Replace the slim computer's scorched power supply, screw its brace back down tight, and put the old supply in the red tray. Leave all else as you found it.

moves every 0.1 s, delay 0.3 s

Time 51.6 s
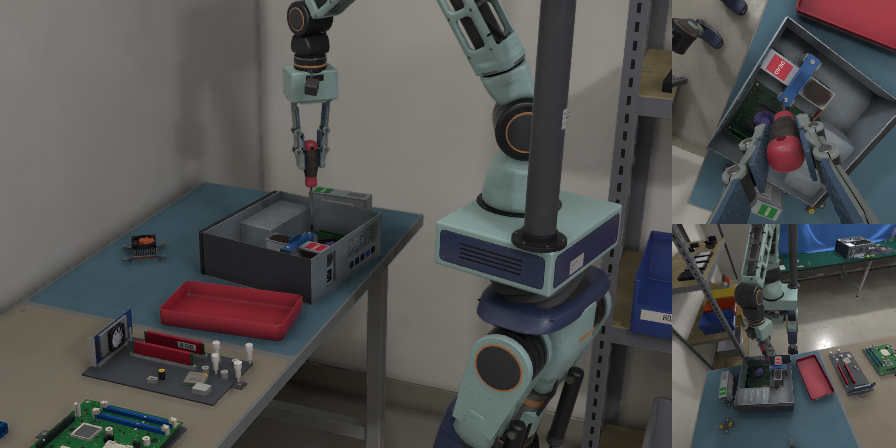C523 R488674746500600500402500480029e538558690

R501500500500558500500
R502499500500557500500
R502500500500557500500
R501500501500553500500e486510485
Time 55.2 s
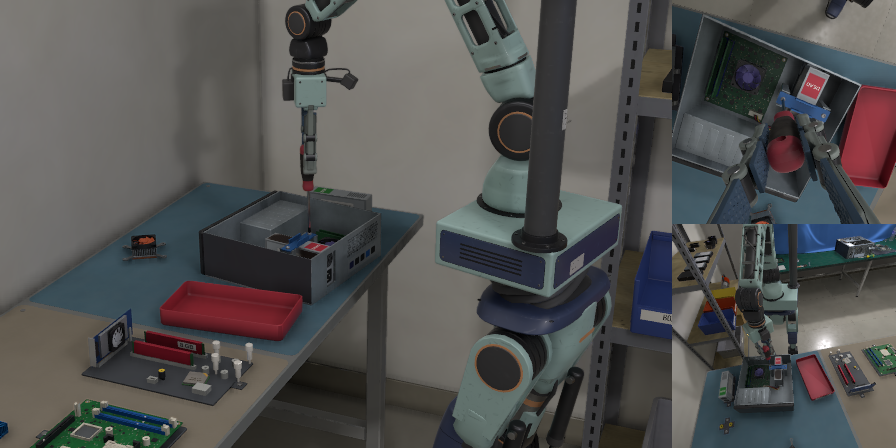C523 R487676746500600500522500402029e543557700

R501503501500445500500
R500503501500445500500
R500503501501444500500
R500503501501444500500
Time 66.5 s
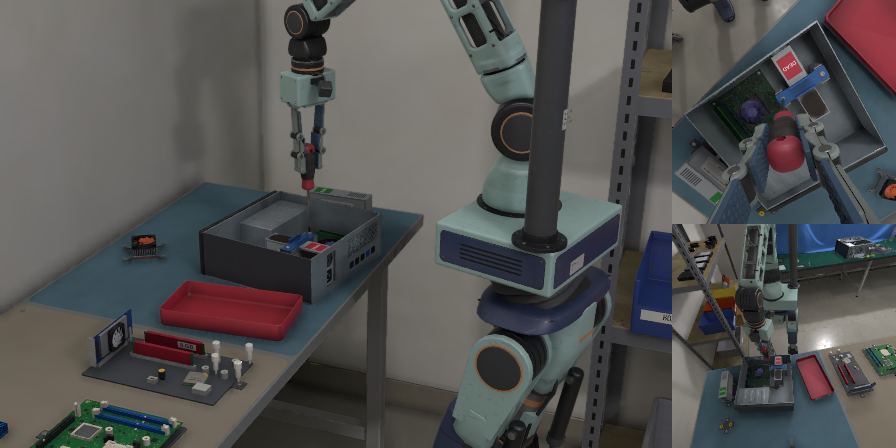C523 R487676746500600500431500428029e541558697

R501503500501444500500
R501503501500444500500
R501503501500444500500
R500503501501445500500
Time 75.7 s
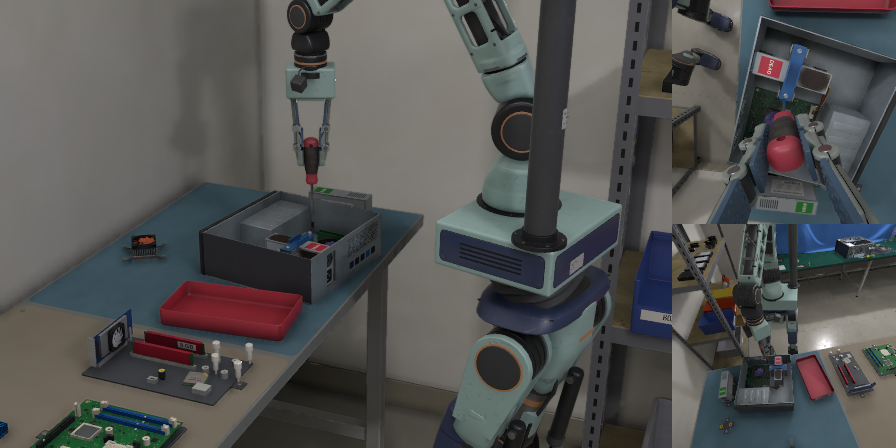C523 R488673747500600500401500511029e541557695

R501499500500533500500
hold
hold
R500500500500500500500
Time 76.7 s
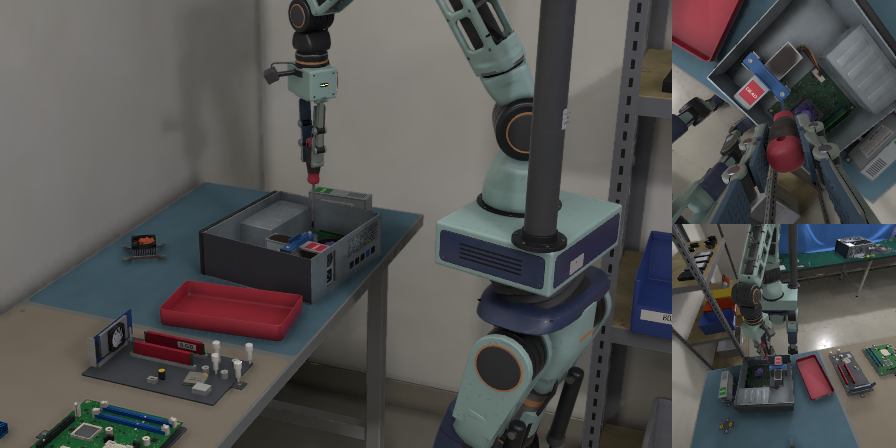C523 R489673748500600500450500587029e538558690

R500505500500499501500
R500506500500495500500
R500503500500478500500
R500502500500460500500
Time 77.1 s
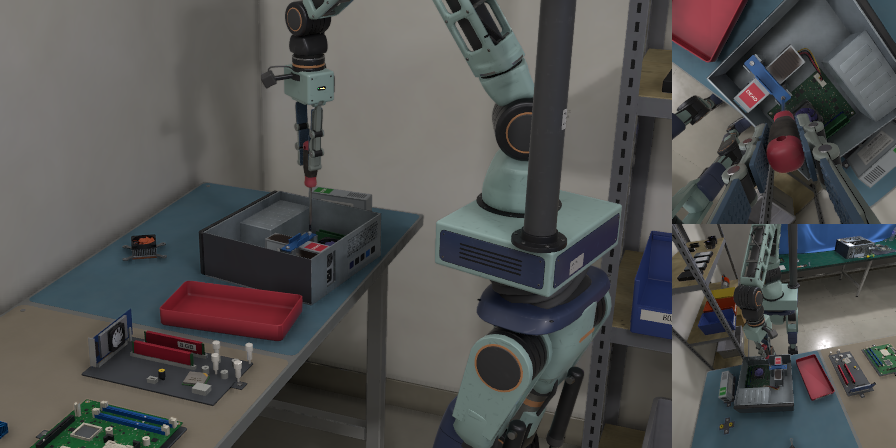C523 R487675747500600500447500585029e537559690

R500502500500449500500
R500502500500446500500
R500502499500443500500
R500502499500442500500
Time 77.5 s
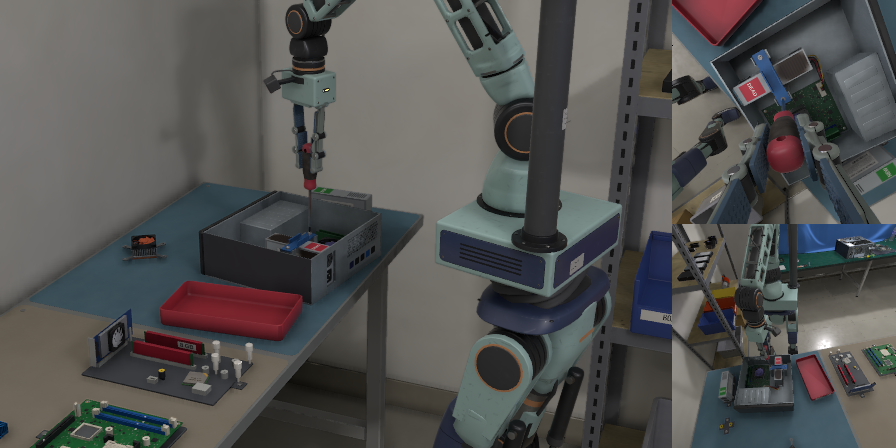C523 R487676747500600500423500564029e538559693

R500502499500444500500
R500502499500443500500
R500502499500442500500
R500502499500442500500e503500506
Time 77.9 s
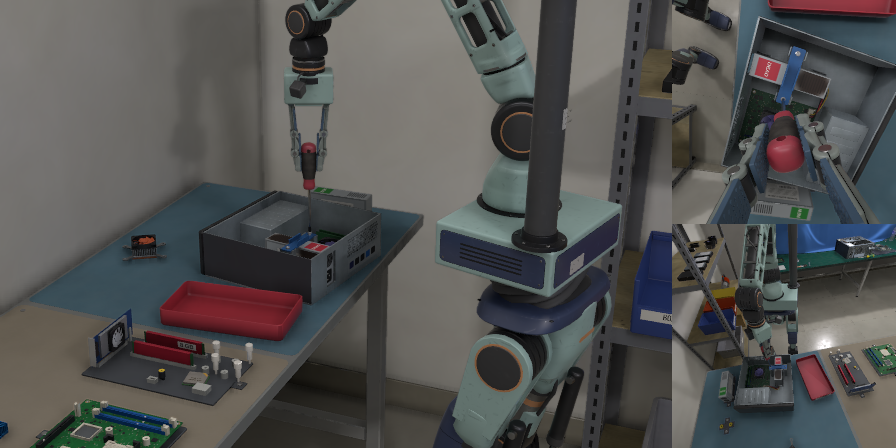C523 R487676747500600500401500487029e541558697

R501502499500443500500
R501502499500443500500
R501502500500444500500
R501502500500443500500
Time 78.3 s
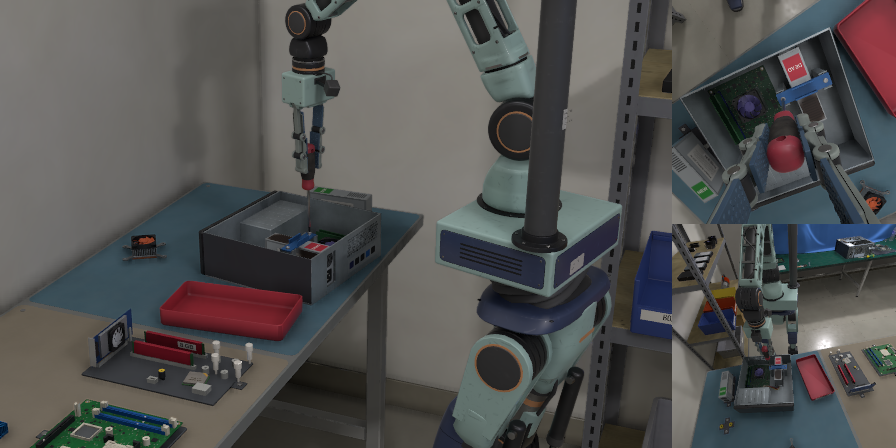C523 R487676746500600500444500417029e543557700

R501502500500442500500
R501501500501446500500
R501497500500465500500
R500493500500487500500
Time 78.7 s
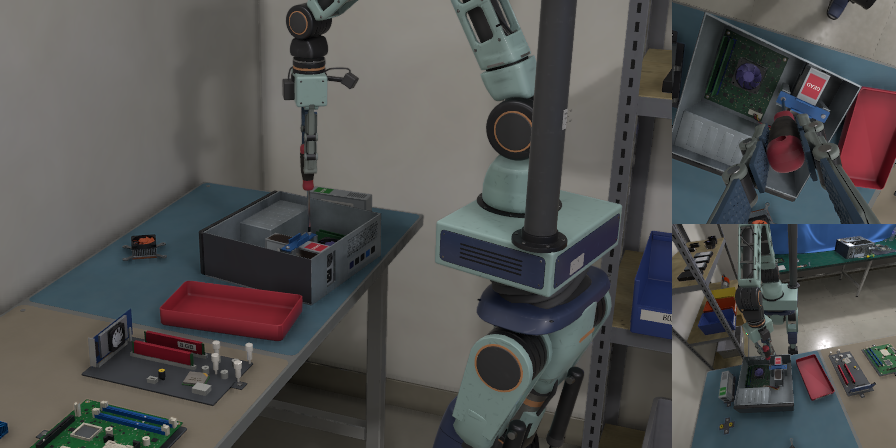C523 R487676746500600500524500403029e546557703

R500491500
R499493499
R496495498
R494495497
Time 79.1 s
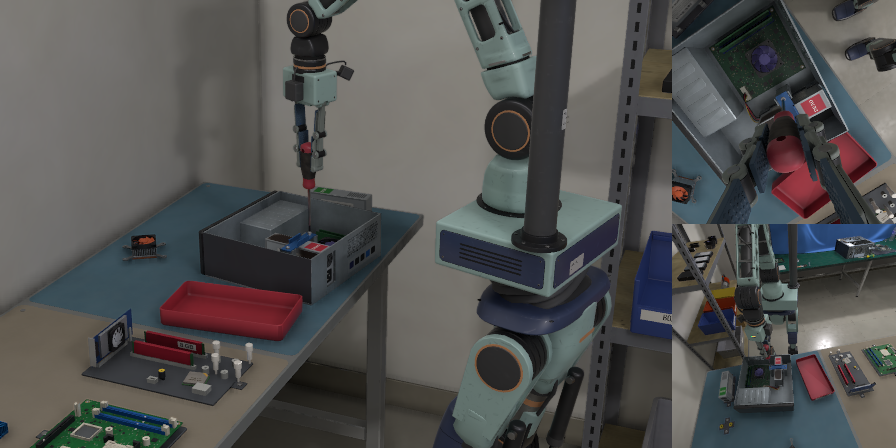C523 R488675746500600500569500428029e548557705

R496496497
hold
R500500500
hold
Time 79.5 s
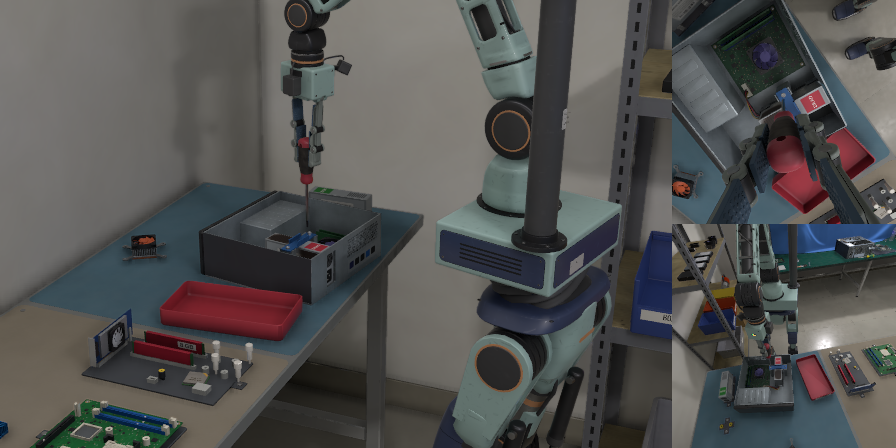C523 R486672746500600500569500428029e549556704

hold
R500498500500502500500
R500496499500506500500
R499494497500516500500
R498494496500528500500
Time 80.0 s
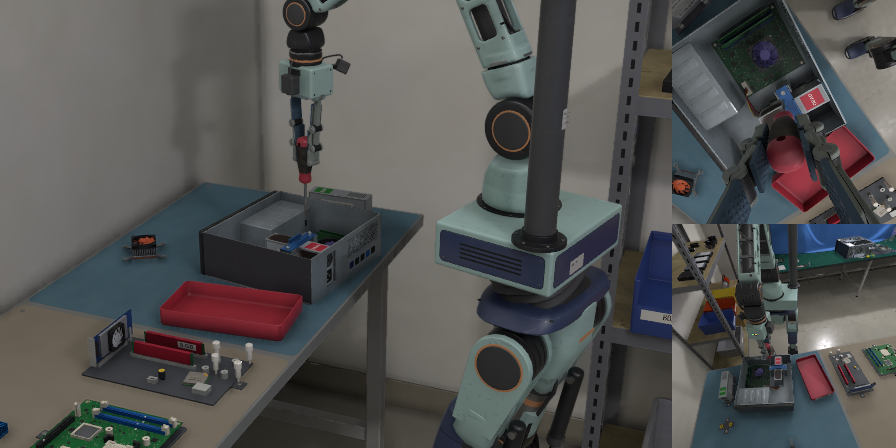C523 R486672745500600500569500427029e549556704

R497495494500540500500
R497498492499549500500
R497499492499552500500
R497499492500553500500
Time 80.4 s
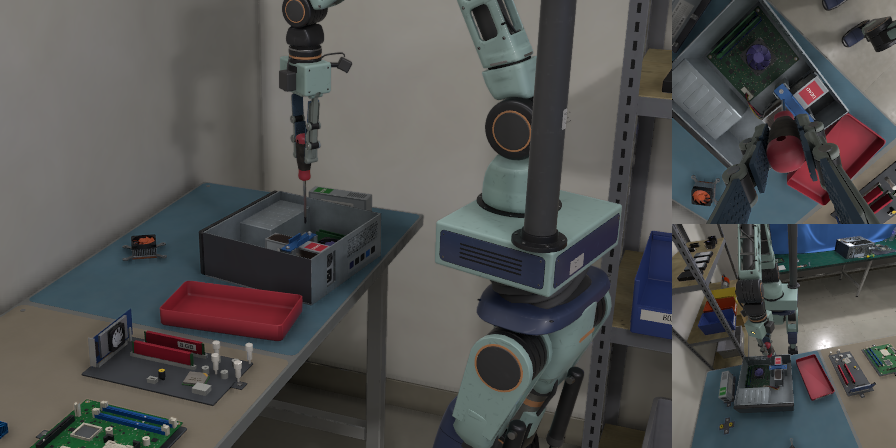C523 R485670744500600500550500413029e549556702

R497499492500552500500
R497500492500553500500
R497500492499554500500
R497499492499554500500
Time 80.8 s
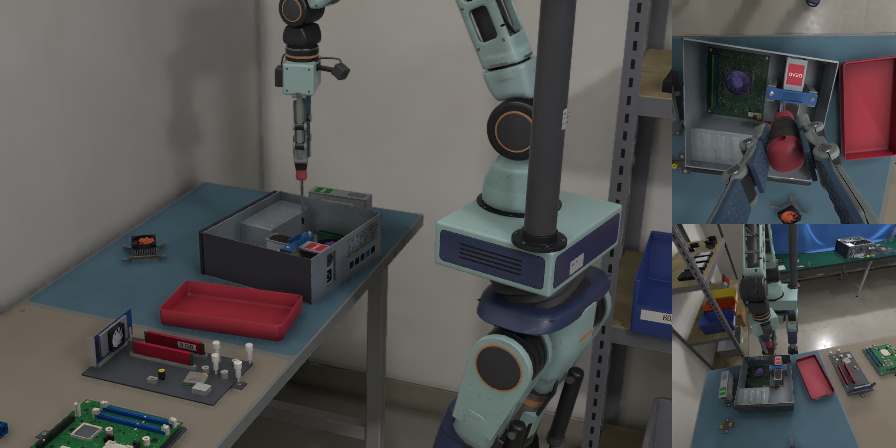C523 R484669741500600500477500403029e548555699

R497499492500553500500
R497499492500553500500
R497499492500553500500
R497499492500553500500
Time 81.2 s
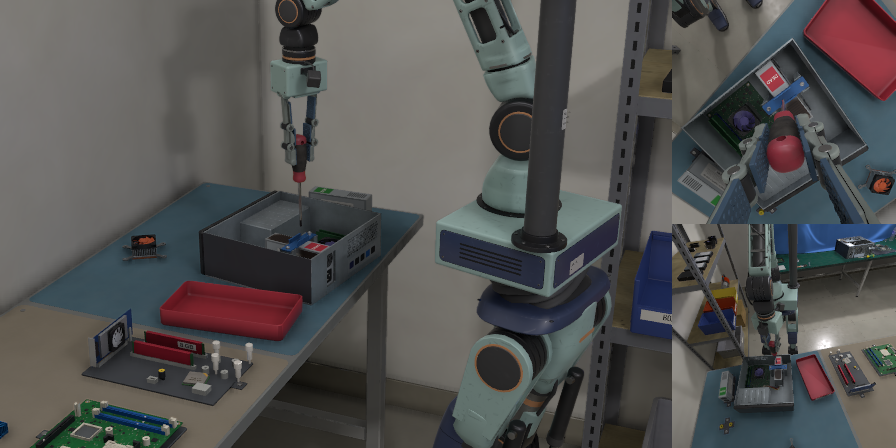C523 R483669737500600500414500449029e546555695

R497500492500554500500
R497500492500553500500e495501487
R497499493500550501500
R497499493500544500500
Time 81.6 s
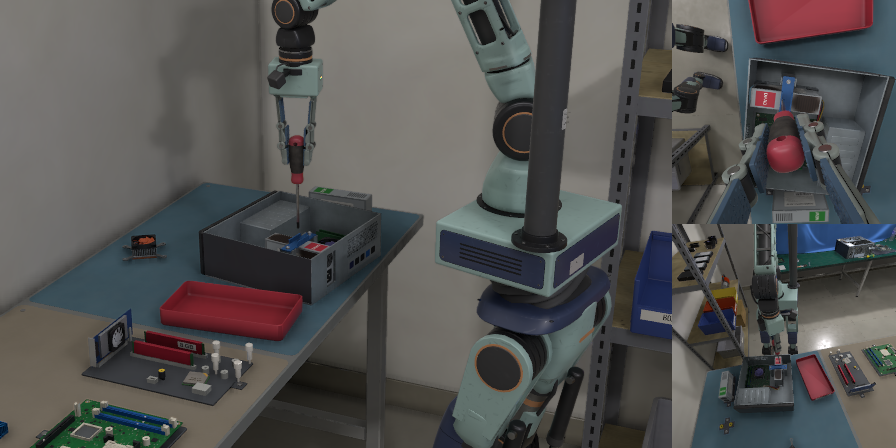C523 R481668734500600500403500526029e545555691

R498499495499532500500
R499499497500521500500
R500500499500509500500
R500500500500503500500
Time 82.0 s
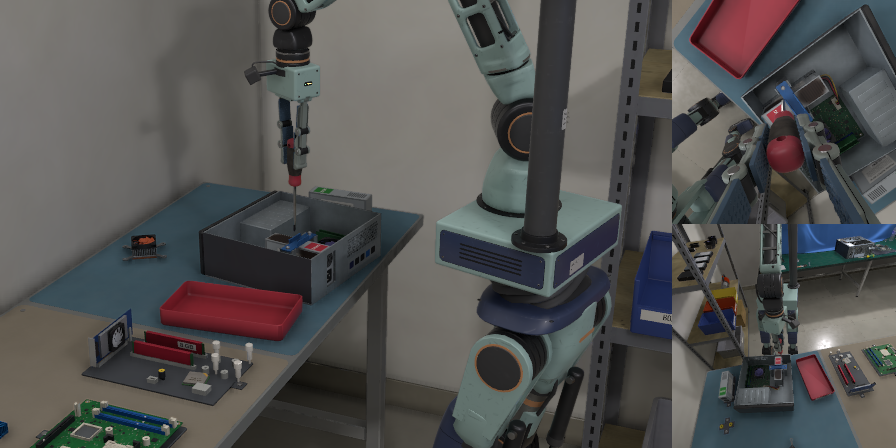C523 R480668731500600500445500583029e543556686

hold
hold
R499502499500493500500
R497505499500484500500
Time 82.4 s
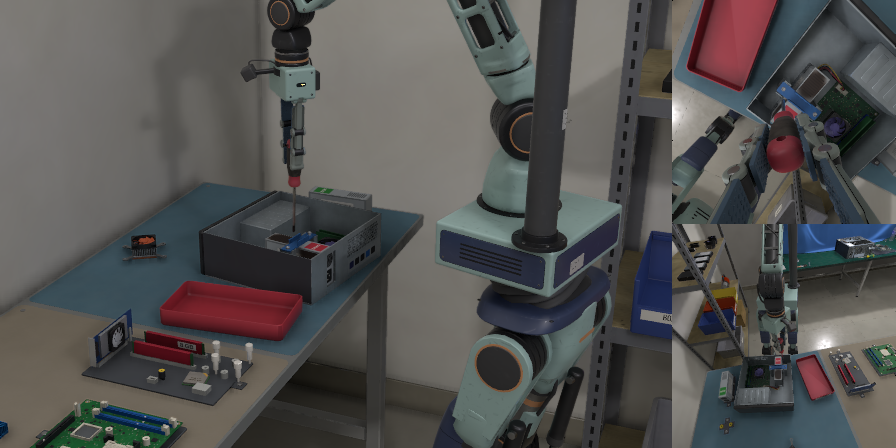C523 R480668730500600500462500593029e542556685

R495510499500472500500
R494513499500464500500
R494514499500465500500
R495512500500472501500
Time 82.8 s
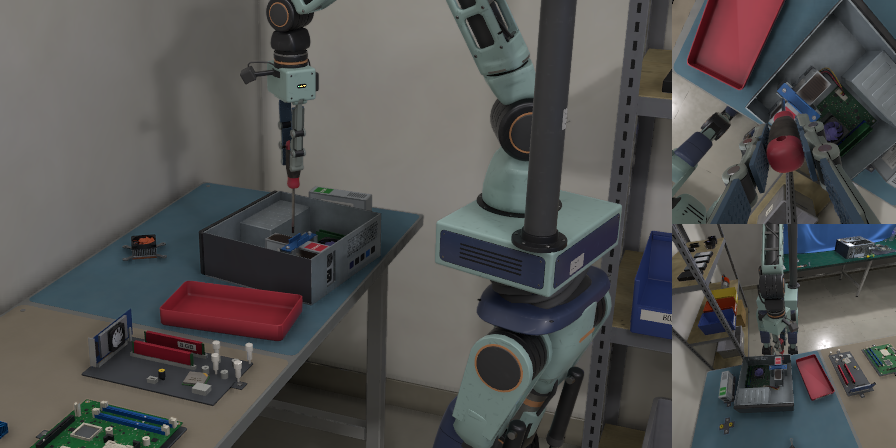C523 R479669730500600500452500588029e542556686

R497510500500483501500
R500507500500493500500
R500505500
hold
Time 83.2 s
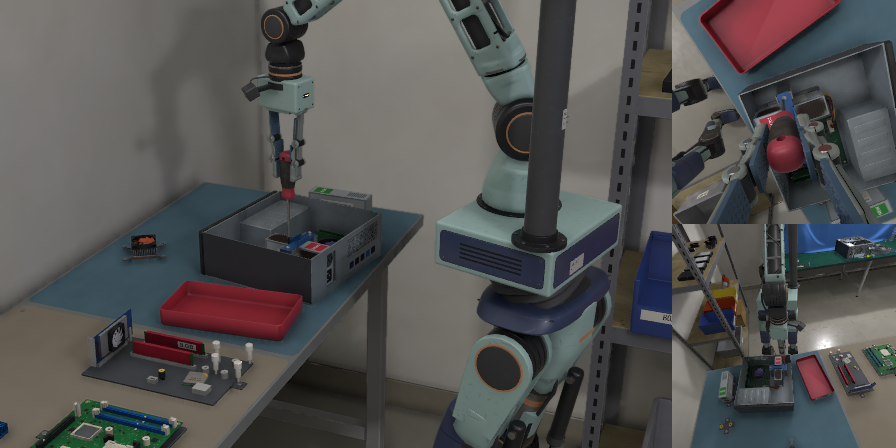C523 R476675729500600500416500555029e539558689

R500503499
hold
hold
R500503499500479500500
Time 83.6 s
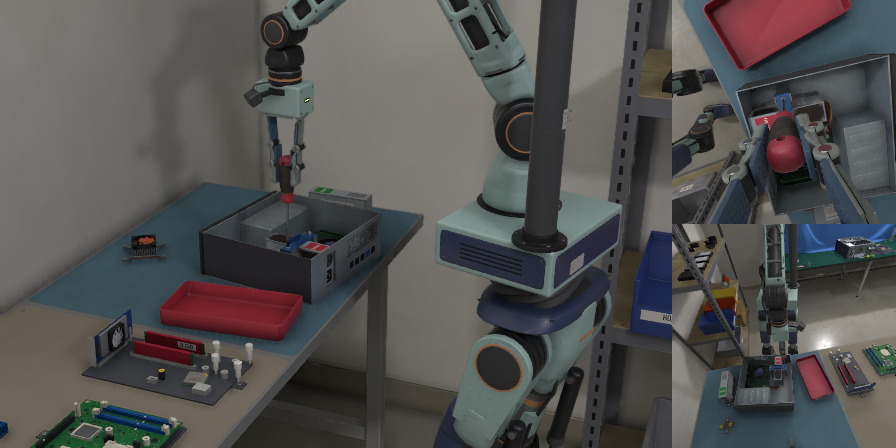C523 R476677730500600500413500549029e538559689

R500503499500457500500
R500503499499447500500
R500503500499446500500
R501503499499447500500
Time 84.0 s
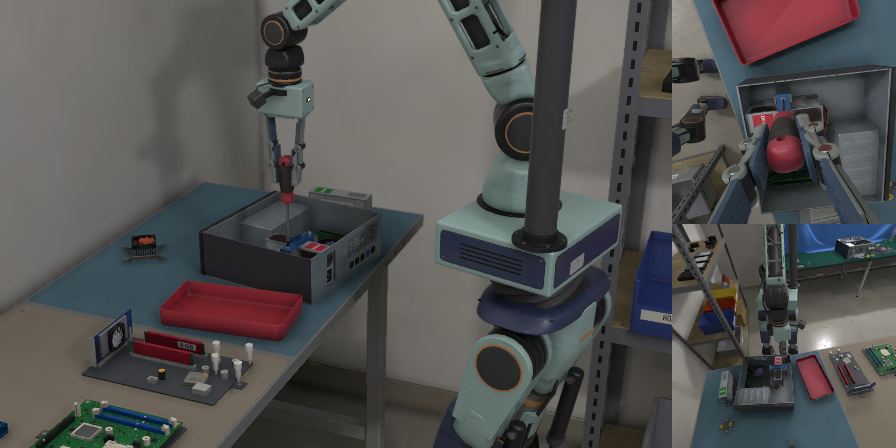C523 R476677729500600501405500530029e538558690

R501503499500447500500
R501503499500446500500
R501503500500447499500
R501503500500447499500
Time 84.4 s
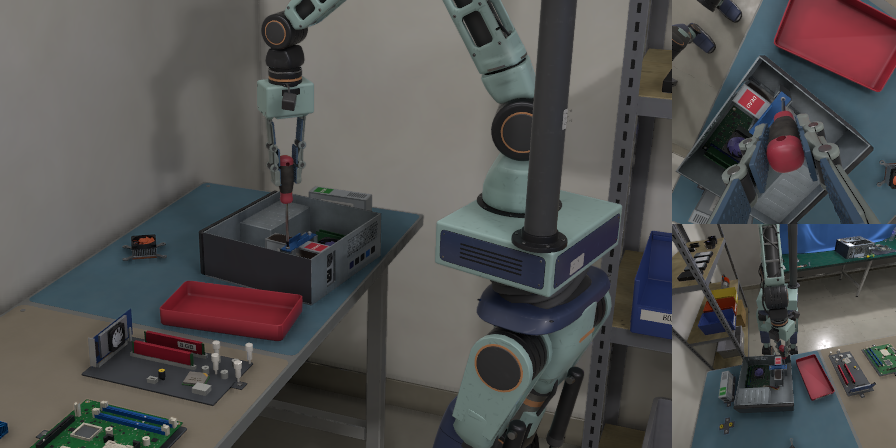C523 R476677729500600500412500453029e540558694

R501503500500446500500
R501503500500447500500
R501503501500446500500
R501503501500446500500
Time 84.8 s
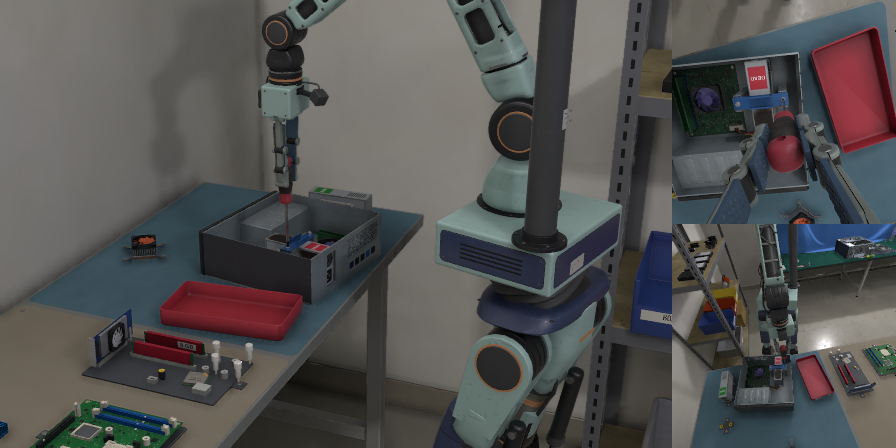C523 R477677729500600501471500404029e542557698

R501503501500446500500
R500503501500447500500
R500503500501447500500
R500503500501446500500
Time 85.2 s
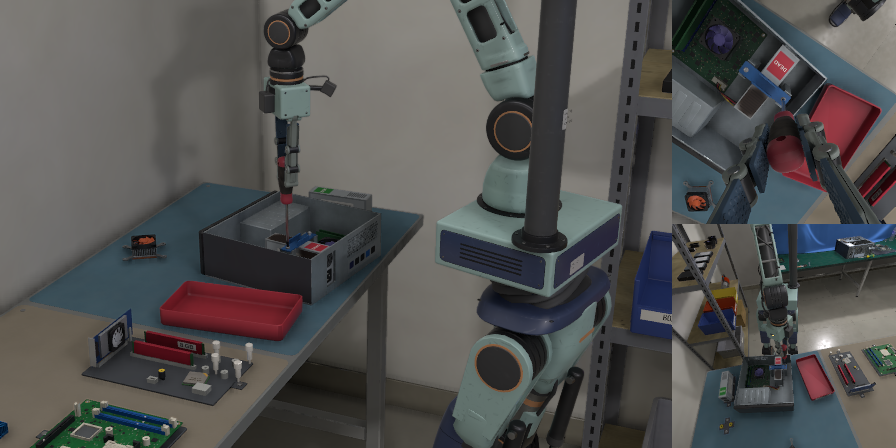C523 R477677729499600500549500413029e544557702

R500503501500446500500e502501507
R500503502500447500500
R500503501500447501500
R499503500500446501500
